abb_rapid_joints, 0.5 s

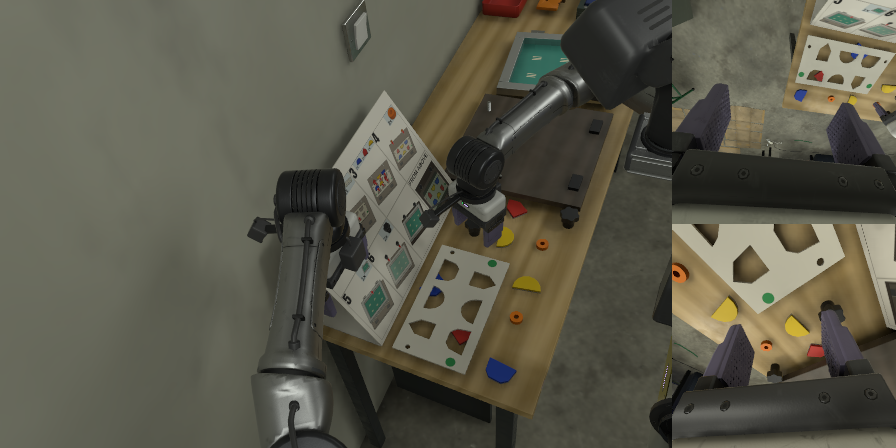R joints 72 52 -82 122 77 -91 4, 429 -217 124, 0 0 -100, 91 -43 0, 66. L joints 101 28 -83 96 101 -100 69, 520 96 341, 0 0 -100, 0 -100 0, 94. Torso joints 320. Base. Camera 169 467 1041, 43 -49 -75, -87 -46 -20
T_ROB_R: MoveAbsJ [71.6,51.8,-81.9,121.7,77.1,-90.6,4.2], vmax, fine, tool0;
T_ROB_R: g_MoveTo 66.0;
T_ROB_L: MoveAbsJ [101.1,28.1,-83.4,95.7,101.1,-100.5,69.2], vmax, fine, tool0;
T_ROB_L: g_MoveTo 94.0;
Set_torso [319.7];
Set_base [0.0,0.0,0.0];

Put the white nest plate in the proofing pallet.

T_ROB_R: MoveAbsJ [70.7,35.0,-87.6,114.2,72.0,-88.5,-9.3], vmax, fine, tool0;
T_ROB_L: MoveAbsJ [100.6,35.8,-82.7,98.6,100.7,-101.9,64.4], vmax, fine, tool0;
Set_base [-0.1,0.0,0.0];
